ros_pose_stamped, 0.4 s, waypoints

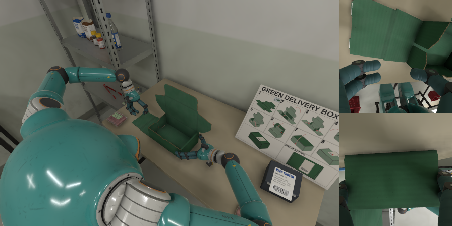R 421 -85 829, 6 94 -34, -100 6 0, 126, tips 0 -85 139, 12 71 147, -12 75 145. L 410 226 881, -4 -36 -93, 19 -92 35, 46, tips 0 32 130, 12 -31 131, -12 -31 131. Base. Camera -14 -390 1573, 53 49 -70, 63 -78 -7
right_pose: {position: {x: 0.4214, y: -0.0851, z: 0.8286}, orientation: {x: -0.560, y: 0.598, z: 0.393, w: 0.418}}
right_gripper: {position: 0.1261}
right_thumb: {thumb_x: 0.0000, thumb_y: -0.0853, thumb_z: 0.1392}
right_index: {index_x: 0.0115, index_y: 0.0713, index_z: 0.1472}
right_middle: {middle_x: -0.0115, middle_y: 0.0752, middle_z: 0.1450}
left_pose: {position: {x: 0.4097, y: 0.2257, z: 0.8805}, orientation: {x: 0.978, y: 0.091, z: -0.039, w: 0.183}}
left_gripper: {position: 0.0460}
left_thumb: {thumb_x: 0.0000, thumb_y: 0.0322, thumb_z: 0.1296}
left_index: {index_x: 0.0115, index_y: -0.0308, index_z: 0.1305}
left_middle: {middle_x: -0.0115, middle_y: -0.0309, middle_z: 0.1306}
base: {forward: 0.0000, left: 0.0000, turn_left: 0.000}

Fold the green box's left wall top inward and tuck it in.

right_pose: {position: {x: 0.4217, y: -0.0847, z: 0.8275}, orientation: {x: -0.560, y: 0.598, z: 0.391, w: 0.419}}
right_thumb: {thumb_x: 0.0000, thumb_y: -0.0633, thumb_z: 0.1484}
right_index: {index_x: 0.0115, index_y: 0.0438, index_z: 0.1537}
right_middle: {middle_x: -0.0115, middle_y: 0.0665, middle_z: 0.1483}
left_pose: {position: {x: 0.4382, y: 0.2838, z: 0.8364}, orientation: {x: 0.991, y: -0.028, z: 0.010, w: 0.130}}
left_gripper: {position: 0.0458}
left_thumb: {thumb_x: 0.0000, thumb_y: 0.0323, thumb_z: 0.1297}
left_index: {index_x: 0.0115, index_y: -0.0306, index_z: 0.1311}
left_middle: {middle_x: -0.0115, middle_y: -0.0309, middle_z: 0.1307}
